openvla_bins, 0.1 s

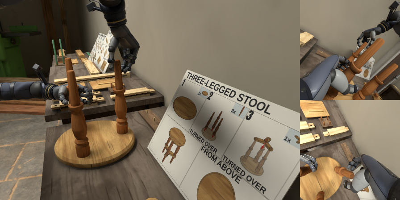R -107 -109 717, -22 97 8, 60 7 80, 38, tips 15 20 124, 24 73 125, 6 73 125, -10 40 66, -21 39 60. L -262 -5 771, 51 43 -74, -85 33 -40, 63, tips 16 -8 124, 21 -86 126, 4 -86 125, -13 -87 121, -28 -89 109. Base. Camera 437, -2 -93 -37

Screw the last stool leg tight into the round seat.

128 128 128 128 128 128 101 128 128 128 128 128 128 128 128 128 128 128 128 128 128 128 120 122 140 128 128 128 169 128 128 128 128 128 128 128 128 128 128 128 128 128 128 128 128 128 128
